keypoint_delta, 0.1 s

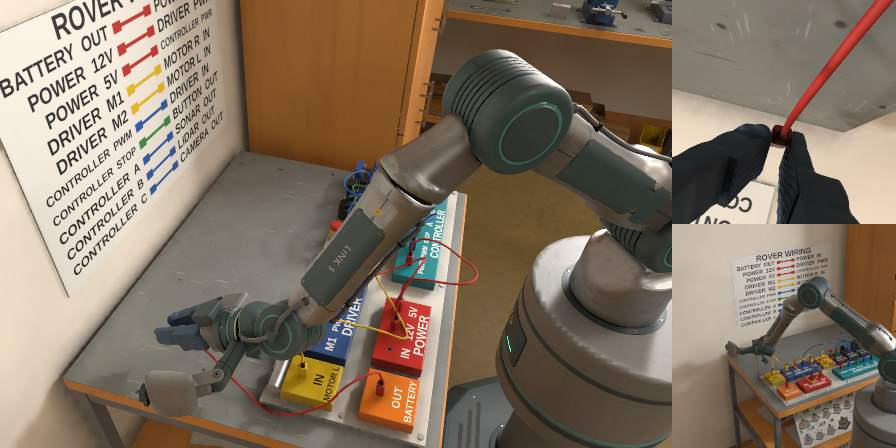R -233 663 496, -82 49 29, -34 -1 -94, 11. Base. Camera 726, 4 65 76, 100 -5 0

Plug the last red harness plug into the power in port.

R519454495493496486501497507 B500500500
